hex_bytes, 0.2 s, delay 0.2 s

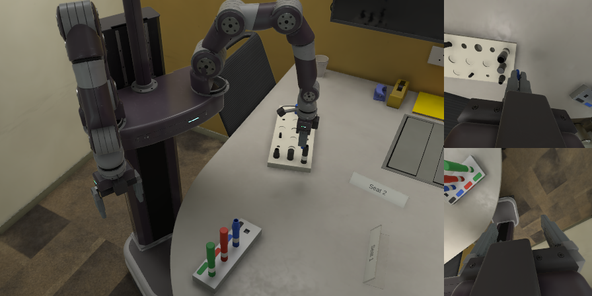R -282 866 777, 0 100 0, -84 0 -54, 94. L 279 1024 1210, 1 100 1, -28 1 -96, 7. Base. Camera 1184, -1 65 76, 100 1 0

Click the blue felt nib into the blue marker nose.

800800800800800800000804A5C7BC8077F089DFEE800800800
